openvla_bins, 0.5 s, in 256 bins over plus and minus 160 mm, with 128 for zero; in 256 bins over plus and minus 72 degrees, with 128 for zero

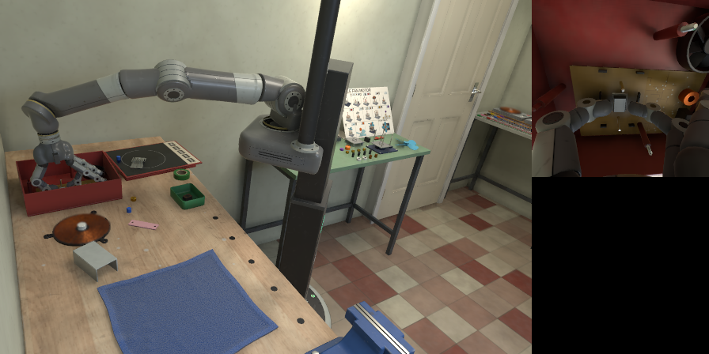R -673 39 1309, -2 88 48, 83 -26 50, 24, tips 0 -25 158, 30 125 157, 0 22 160, -30 122 159. Base. Camera 1615, 12 -88 -46

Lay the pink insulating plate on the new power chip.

132 104 116 128 128 128 53 128 124 128 128 128 128 128 131 128 128 129 127 128 128 128
